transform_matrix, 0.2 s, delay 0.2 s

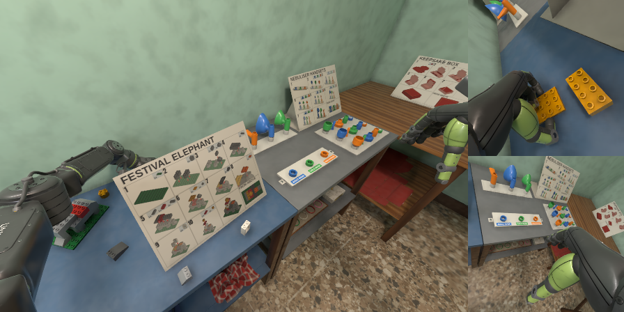R 453 -308 355, -1 0 -100, 100 1 -1, 96, tips 15 -12 123, 21 106 124, 4 106 125, -13 107 122, -28 104 102. L 585 418 -3, 1 1 -100, -63 78 0, 30, tips 16 -16 108, 16 -77 108, 6 -44 74, -10 -40 66, -22 -39 60. Base. Camera 106 14 599, 75 13 -65, 17 -99 0
right matrix: -0.007 1.000 -0.007 0.453 1.000 0.007 -0.002 -0.308 -0.002 -0.007 -1.000 0.355; gripper: 0.096; thumb: 0.015 -0.012 0.123; index: 0.021 0.106 0.124; middle: 0.004 0.106 0.125; ring: -0.013 0.107 0.122; little: -0.028 0.104 0.102
left matrix: -0.776 -0.630 0.010 0.585 -0.630 0.777 0.009 0.418 -0.014 0.000 -1.000 -0.003; gripper: 0.030; thumb: 0.016 -0.016 0.108; index: 0.016 -0.077 0.108; middle: 0.006 -0.044 0.074; ring: -0.010 -0.040 0.066; little: -0.022 -0.039 0.060
base: 0.000 0.000 0.000

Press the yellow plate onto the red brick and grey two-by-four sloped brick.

right matrix: -0.007 1.000 -0.006 0.452 1.000 0.007 -0.003 -0.308 -0.003 -0.006 -1.000 0.356
left matrix: -0.777 -0.629 0.012 0.585 -0.629 0.777 0.007 0.418 -0.013 -0.002 -1.000 -0.007; gripper: 0.013; thumb: 0.016 -0.022 0.106; index: 0.017 -0.071 0.107; middle: 0.006 -0.044 0.073; ring: -0.010 -0.040 0.064; little: -0.021 -0.040 0.059
